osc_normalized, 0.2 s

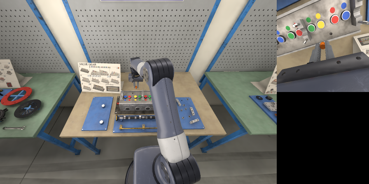R 612 173 190, -1 -1 -100, 2 100 -1, 15. Base. Head 0 48. Camera 21 154 778, 67 0 -74, 0 -100 0

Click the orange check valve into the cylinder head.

[0.002, 0.148, -0.180, 0.006, 0.000, 0.041, 1.00, 0.000, 0.000, 0.000, 0.000, 0.000]
